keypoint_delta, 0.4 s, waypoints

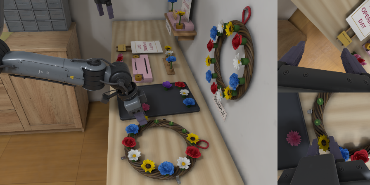R 15 587 586, 35 93 5, 15 0 -99, 29. L -189 468 1316, 15 99 -1, 64 -11 -76, 94. Base. Camera 644, 0 62 78, 100 0 0

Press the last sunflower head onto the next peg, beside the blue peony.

R500507500497499521503499480 L500500500 B500500500
